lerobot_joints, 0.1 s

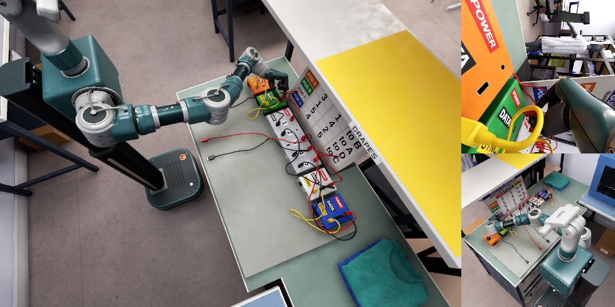R joints 76 4 -97 52 24 -86 43, 718 -85 901, 2 -76 -65, 100 0 3, 2, tips 16 34 124, 16 57 125, 7 45 64, -10 43 57, -22 42 52. Torso joints 704. Base. Camera 324 -592 1723, 9 37 -92, 93 -35 -5
{"j1.pos": 76.2, "j2.pos": 4.0, "j3.pos": -96.8, "j4.pos": 51.7, "j5.pos": 23.9, "j6.pos": -86.0, "j7.pos": 43.3, "grip.pos": 2, "thumb_x.pos": 16.3, "thumb_y.pos": 33.6, "thumb_z.pos": 124.2, "index_x.pos": 15.9, "index_y.pos": 56.8, "index_z.pos": 125.4, "middle_x.pos": 6.5, "middle_y.pos": 45.0, "middle_z.pos": 63.9, "ring_x.pos": -10.3, "ring_y.pos": 42.9, "ring_z.pos": 56.9, "little_x.pos": -21.6, "little_y.pos": 41.8, "little_z.pos": 51.6, "t1.pos": 704.1, "forward.pos": 0.0, "left.pos": 0.0, "turn_left.pos": 0.0}

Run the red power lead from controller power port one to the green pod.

{"j1.pos": 75.9, "j2.pos": 3.8, "j3.pos": -96.9, "j4.pos": 51.5, "j5.pos": 23.8, "j6.pos": -85.8, "j7.pos": 43.5, "grip.pos": 0, "thumb_x.pos": 20.3, "thumb_y.pos": 59.0, "thumb_z.pos": 113.7, "index_x.pos": 21.0, "index_y.pos": 31.2, "index_z.pos": 113.3, "middle_x.pos": 6.5, "middle_y.pos": 45.0, "middle_z.pos": 64.0, "ring_x.pos": -10.4, "ring_y.pos": 42.9, "ring_z.pos": 56.2, "little_x.pos": -21.2, "little_y.pos": 41.8, "little_z.pos": 51.1, "t1.pos": 704.0, "forward.pos": -0.1, "left.pos": -0.1, "turn_left.pos": 0.0}
